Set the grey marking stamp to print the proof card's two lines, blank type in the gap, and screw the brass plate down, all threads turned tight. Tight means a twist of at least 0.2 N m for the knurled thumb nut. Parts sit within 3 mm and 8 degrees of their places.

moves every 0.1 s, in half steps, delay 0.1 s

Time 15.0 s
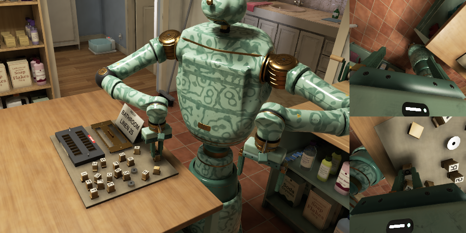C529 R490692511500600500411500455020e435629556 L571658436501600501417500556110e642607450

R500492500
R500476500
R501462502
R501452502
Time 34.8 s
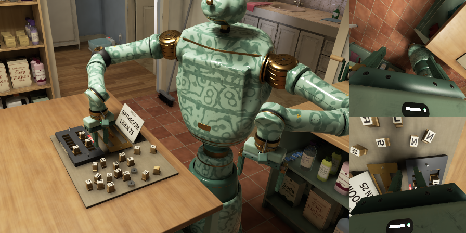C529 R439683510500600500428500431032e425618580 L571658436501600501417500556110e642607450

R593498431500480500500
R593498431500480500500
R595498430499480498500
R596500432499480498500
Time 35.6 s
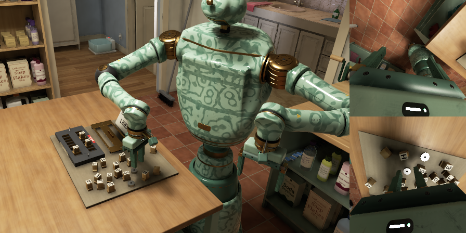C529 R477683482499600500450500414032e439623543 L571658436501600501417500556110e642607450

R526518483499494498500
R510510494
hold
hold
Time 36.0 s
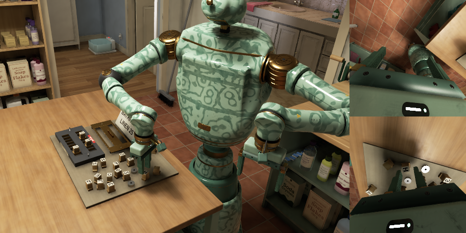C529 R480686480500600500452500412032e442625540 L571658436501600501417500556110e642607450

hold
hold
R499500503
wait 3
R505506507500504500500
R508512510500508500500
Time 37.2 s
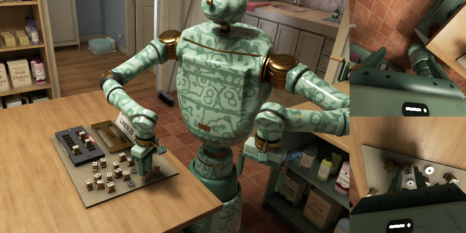C529 R481692481500600500449501414032e443628542 L571658436501600501417500556110e642607450

hold
R500502500
hold
R500500500498500501477
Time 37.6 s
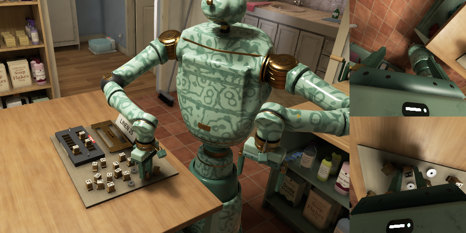C529 R481693481500600500449500414032e443629542 L571658436501600501417500556110e642607450

hold
hold
hold
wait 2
R500482500
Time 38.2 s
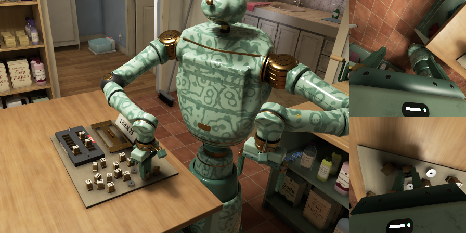C529 R481694481500600500449500414020e443629542 L571658436501600501417500556110e642607450

R500466500
R501454502
R499450503
R490454508502502499500
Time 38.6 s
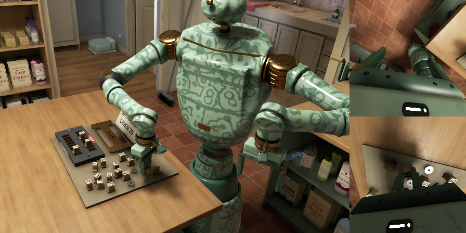C529 R481686481500600499449499414020e441624541 L571658436501600501417500556110e642607450

R479460517502504499500
R457474532500508500500
R437486547500512500500
R422494559502514499500
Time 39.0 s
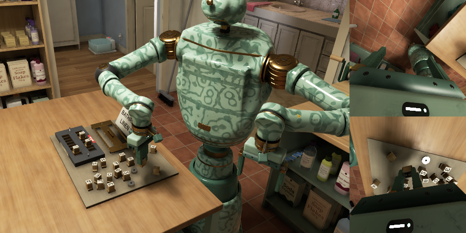C529 R474679486500600499445499416020e434620549 L571658436500600501417500556110e642607450

R415498564502516499500
R414500566501516502500
R414500566501516502500
R414500566502516499500
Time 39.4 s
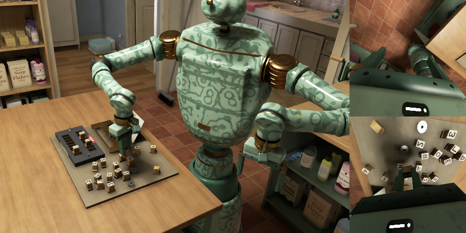C529 R457679500500600499436499423020e427617568 L571658436500600501417500556110e642607450

R414500564502516499500
R414498564500516500500
R412500565501516502500
R414500564501516502500
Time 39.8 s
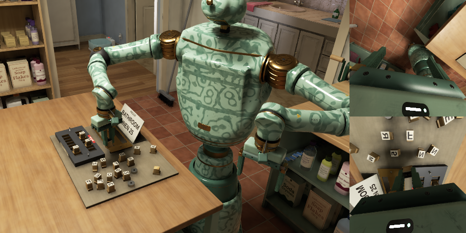C529 R438679514500600500427500431020e424614586 L571658436500600501417500556110e642607450

R414500564500516500500
R421500561500514500500
R429500554501514502500
R449508540501510502500
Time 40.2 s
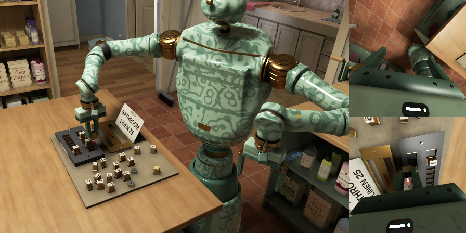C529 R420679527500600500420500440020e425611599 L571658436500600501417500556110e642607450

R469516525500506500500
R485512512
hold
R500500500
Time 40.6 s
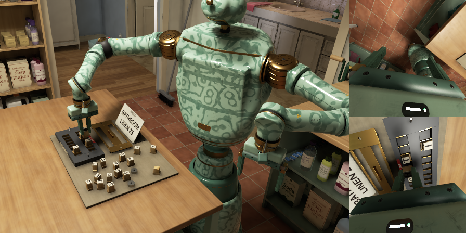C529 R414681532500600500418500443020e426611601 L571658436501600501417500556110e642607450

hold
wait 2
R502504499
R502514499
R500524500
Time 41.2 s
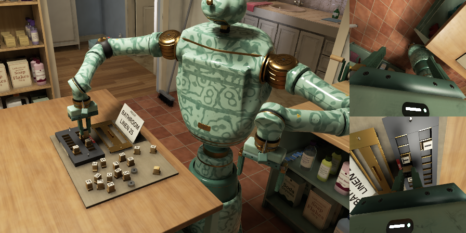C529 R414682531500600500418500443020e426611601 L571658436501600501417500556110e642607450

R498528501
R501528502
R501526502
R501522502
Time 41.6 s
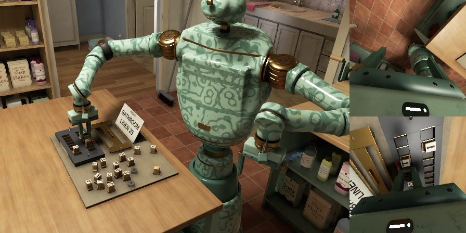C529 R414688531500600500418500443020e426613600 L571658436501600501417500556110e642607450

R501514502
hold
hold
hold
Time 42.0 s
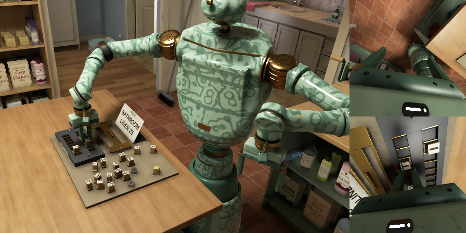C529 R414690531500600500418500443020e426614599 L571658436501600501417500556110e642607450

R499500503501500502512
hold
hold
hold
R502486499
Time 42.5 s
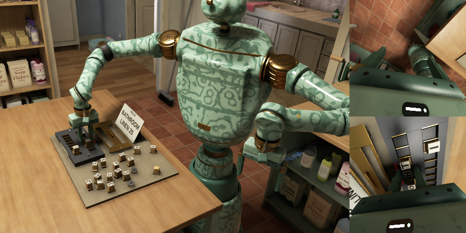C529 R414691532499600500418499443032e426614599 L571658436501600501417500556110e642607450

R502464499
R504456494
R507468484500496500500
R515484462501490497500
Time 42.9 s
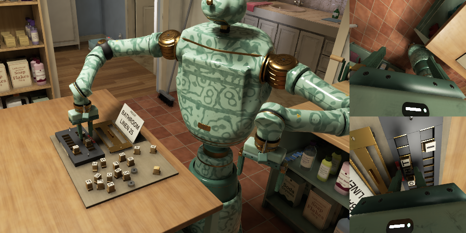C529 R414685531499600500418499443032e426612600 L571658436501600501417500556110e642607450

R526496436502482499500
R537498414500476500500
R542500404500474500500
R545498401500474500500
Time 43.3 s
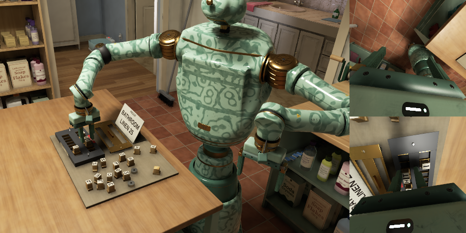C529 R420683516500600500427500432032e425616584 L571658436501600501417500556110e642607450

R546498398498472501500
R544500399498472501500
R544500399498472501500
R544500403498474501500
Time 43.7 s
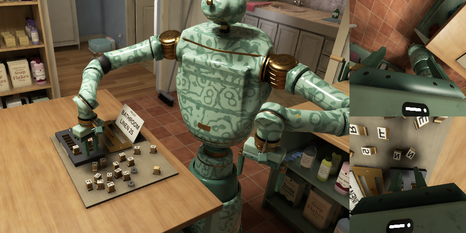C529 R430683494500600500442501418032e429620563 L571658436501600501417500556110e642607450

R539498409498476501500
R532504427498480501500
R521516451498486501500
R511518474
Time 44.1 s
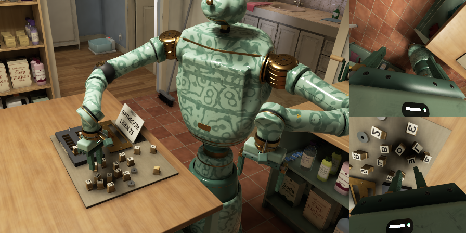C529 R437684477500600500457500410032e436622547 L571658436501600501417500556110e642607450

R503510492498498501500
R500502500
hold
hold
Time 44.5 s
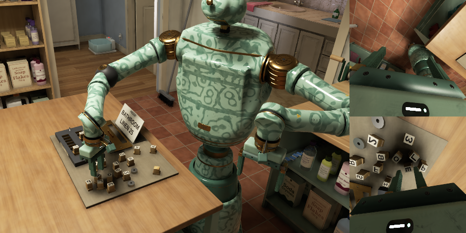C529 R438686474500600500458500409032e437623546 L571658436501600501417500556110e642607450

R500510500
R499522503
R501532502
R500534500
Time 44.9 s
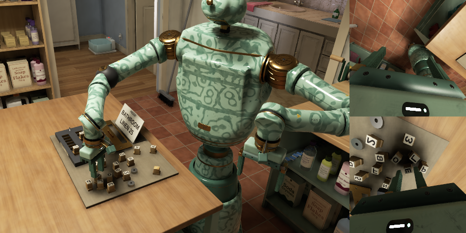C529 R438689475500600500458500409032e438625546 L571658436501600501417500556110e642607450

R500524500
R500508500
R501502502
hold
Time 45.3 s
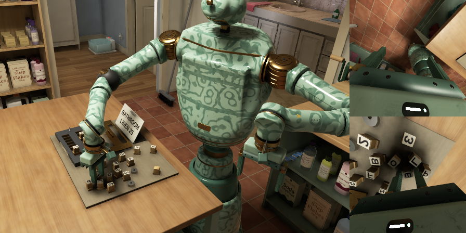C529 R438693474500600500458500409032e439627546 L571658436501600501417500556110e642607450

hold
R500498500500500500477
hold
hold
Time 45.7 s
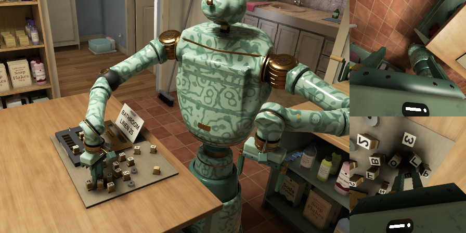C529 R438693474500600500458500409020e439627546 L571658436501600501417500556110e642607450

R501500502
R501496502
R501484502
R500468500
R500456500
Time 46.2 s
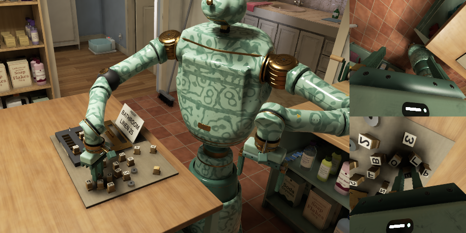C529 R438691475500600500458500409020e438625546 L571658436501600501417500556110e642607450

R499450503
R494454511502504499500
R483460522502508499500
R467474543500514500500e471476541
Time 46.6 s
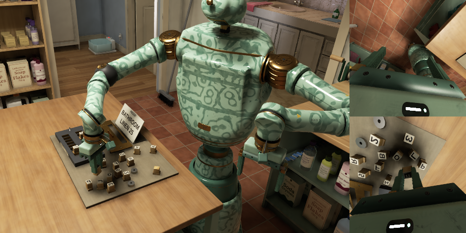C529 R437682476500600500456500410020e435620549 L571658436501600501417500556110e642607450

R452484564500520500500
R443492578502524499500
R437498585502526499500
R435500586500526500500
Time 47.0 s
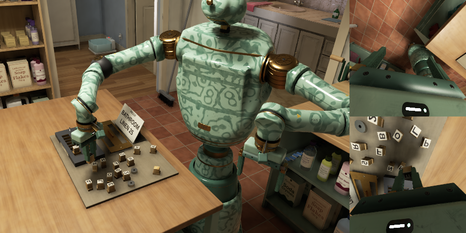C529 R427679490500600500443500418020e428617564 L571658436500600501417500556110e642607450

R433500587500528500500
R433498587500528500500
R435500586502528499500
R440500582502526499500
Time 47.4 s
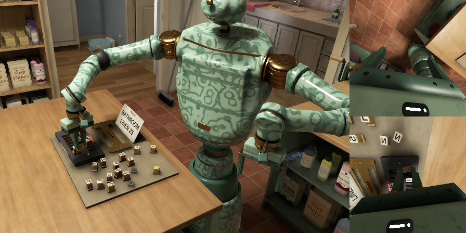C529 R413679508500600500428499431020e425615581 L571658436500600501417500556110e642607450

R446500571500522500500
R462508551500516500500
R476516533500510500500
R489512515
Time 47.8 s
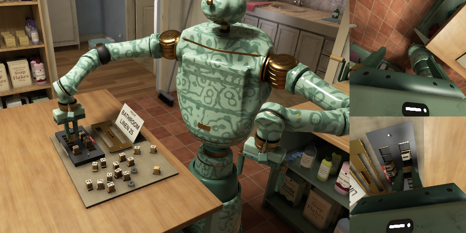C529 R403680521500600500418500442020e425614590 L571658436500600501417500556110e642607450

R497504503501502502500
R500500500
R501500502500500500500
hold
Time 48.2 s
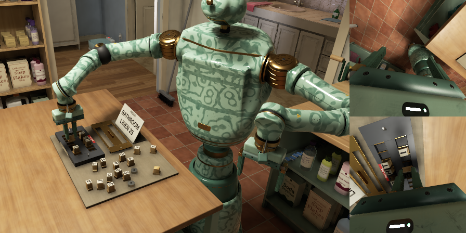C529 R402681522500600500417500444020e425614590 L571658436501600501417500556110e642607450

R500500500
R502512499
R503526501
R501532502
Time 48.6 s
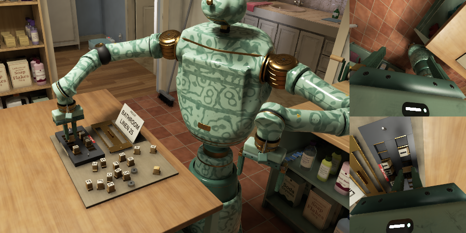C529 R402683523500600500418500443020e425615590 L571658436501600501417500556110e642607450

R501530502
R501526502
R501522502
R501514502
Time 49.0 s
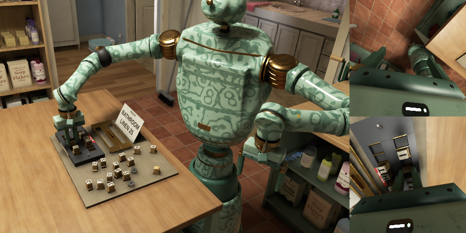C529 R402689522500600500418500443020e425617589 L571658436501600501417500556110e642607450

hold
hold
R501500502500500500512
hold
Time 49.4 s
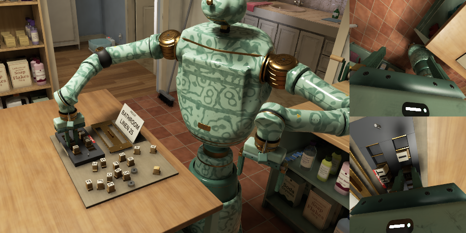C529 R402691522500600500418499443026e425618589 L571658436501600501417500556110e642607450

hold
hold
R500496500
R500474500
R502454499500498500500
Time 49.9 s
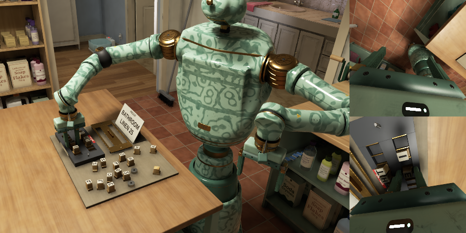C529 R402690523500600500418500443032e425617589 L571658436501600501417500556110e642607450

R508460493500492500500
R517478483502482499500
R535490465502466499500
R551496450500452500500
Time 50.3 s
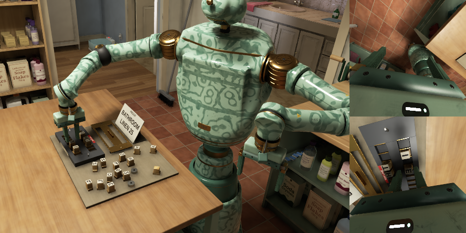C529 R404683521500600500421500438032e425615589 L571658436501600501417500556110e642607450

R562500439500440500500
R564500434500434500500
R567498430499432498500
R566498433499434498500e509508441
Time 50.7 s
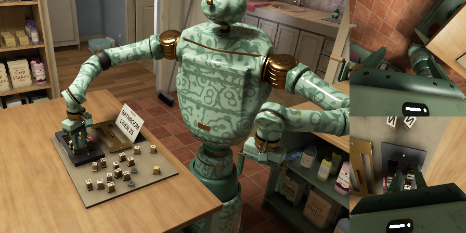C529 R417683507500600500459500409032e426619576 L571658436501600501417500556110e642607450

R563498436500438500500
R555502444498444501500
R541510458498458501500
R527520476500476500500
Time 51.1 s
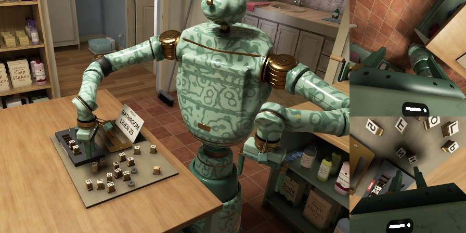C529 R430683494500600500503500400032e429621565 L571658436501600501417500556110e642607450

R513516490500490500500
hold
hold
hold
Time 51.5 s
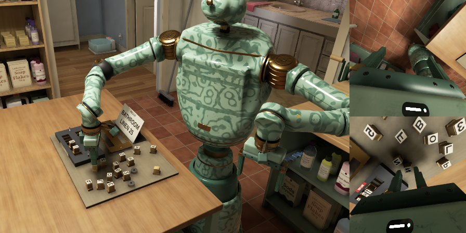C529 R432686491500600500510500401032e430623563 L571658436501600501417500556110e642607450

R499510503499498498500
R499522503
R498532501500498500500
R500534500
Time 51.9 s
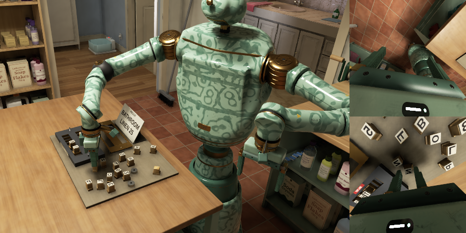C529 R432690492500600500511500401032e430625563 L571658436501600501417500556110e642607450

R501524502
R500508500498500501477
hold
hold
